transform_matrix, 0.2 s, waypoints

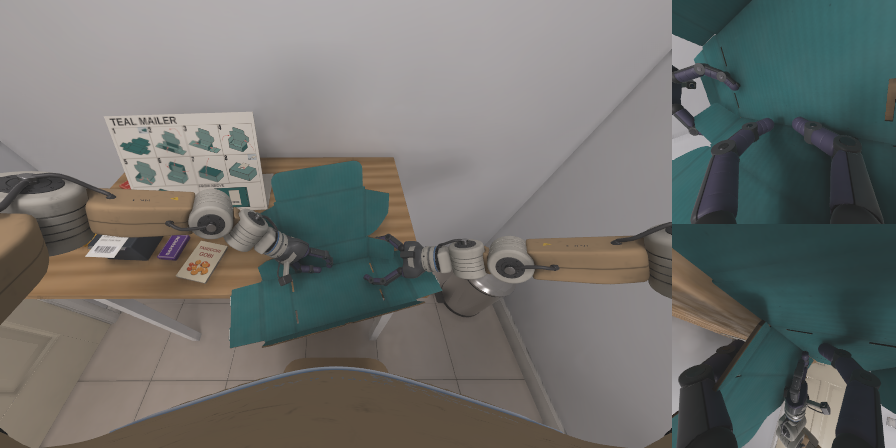R 396 -97 888, 30 77 -56, -95 19 -25, 85, tips 0 -53 146, 0 49 146. L 374 37 886, 6 -62 -78, -7 78 -62, 21, tips 0 18 145, 0 -19 147. Base. Head 0 52. Camera 88 -1 1437, 62 0 -78, 0 -100 0
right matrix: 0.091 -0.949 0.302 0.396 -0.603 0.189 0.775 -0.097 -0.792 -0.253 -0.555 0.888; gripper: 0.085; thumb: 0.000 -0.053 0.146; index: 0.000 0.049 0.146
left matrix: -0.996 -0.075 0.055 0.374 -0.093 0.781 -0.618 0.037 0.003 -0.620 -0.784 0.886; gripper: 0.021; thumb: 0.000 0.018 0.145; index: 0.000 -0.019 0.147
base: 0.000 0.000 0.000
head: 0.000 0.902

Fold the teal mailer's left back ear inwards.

right matrix: 0.099 -0.946 0.309 0.396 -0.609 0.188 0.770 -0.098 -0.787 -0.264 -0.558 0.882; gripper: 0.084; thumb: 0.000 -0.053 0.147; index: 0.000 0.047 0.146
left matrix: -0.996 -0.070 0.058 0.377 -0.091 0.782 -0.617 0.038 -0.002 -0.620 -0.785 0.879; gripper: 0.043; thumb: 0.000 0.040 0.149; index: 0.000 -0.020 0.146
